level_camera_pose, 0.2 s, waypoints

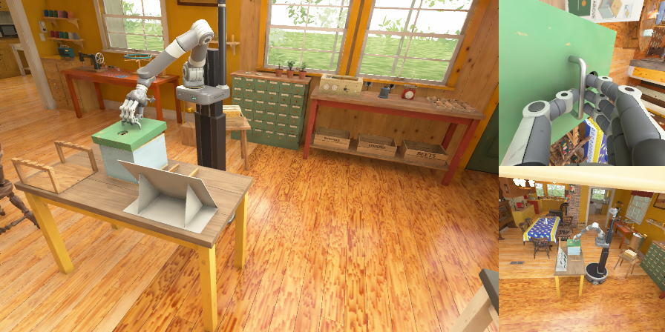R -635 529 1403, -22 77 -60, -27 -64 -72, 6, tips 0 -16 176, 30 13 179, 0 13 178, -30 13 178. Base. Camera 844, 2 49 87, 100 -4 0
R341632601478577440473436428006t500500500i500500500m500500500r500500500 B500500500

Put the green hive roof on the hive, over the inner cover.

R342635601478577440473436428000t500524488i500485493m500489496r500485493
